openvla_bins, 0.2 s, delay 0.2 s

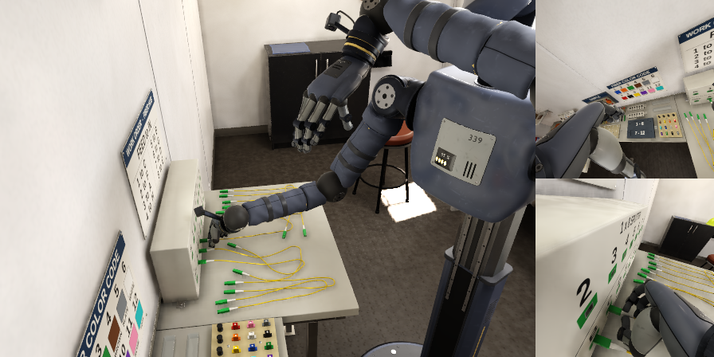R -189 208 1287, -39 80 45, -9 -52 85, 0, tips 16 36 105, 19 56 108, 7 44 64, -9 42 56, -22 42 51. L 103 -84 722, 5 85 53, 84 -32 44, 96, tips 15 12 123, 21 -106 124, 4 -106 125, -13 -107 122, -28 -104 102. Base. Camera 1787, -5 -85 -53

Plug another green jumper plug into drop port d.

148 117 123 128 126 127 20 128 128 128 128 128 128 128 129 130 128 128 131 129 128 130 128 128 128 128 128 128 255 128 128 128 128 128 128 128 128 128 128 128 128 128 128 128 128 128 128
